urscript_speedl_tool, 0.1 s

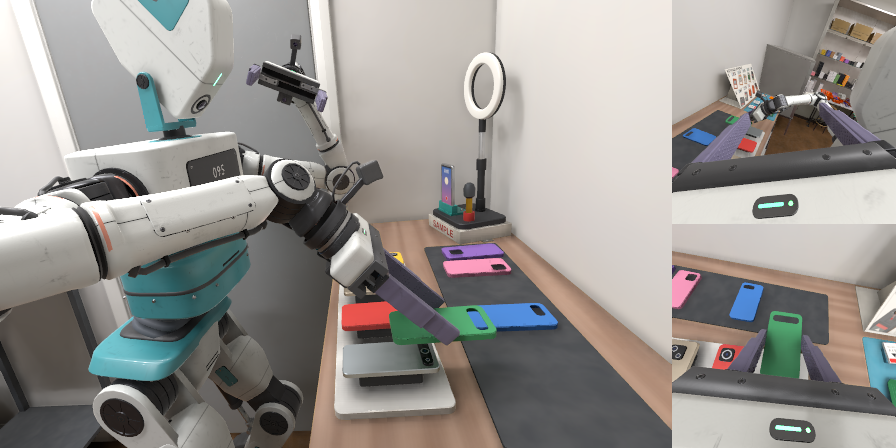R 109 273 419, 70 71 -2, -3 0 -100, 64. L -89 -38 734, 7 18 -98, -89 -43 -14, 128. Camera 368, -3 30 95, 100 10 0

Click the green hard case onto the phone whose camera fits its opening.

speedl(in_tool([-0.150, 0.033, -0.108, 0.00, 0.00, 0.00]), a=5) # right
rq_move(149) # right
speedl(in_tool([0.000, 0.000, 0.000, 0.00, 0.00, 0.00]), a=5) # left
rq_move(0) # left
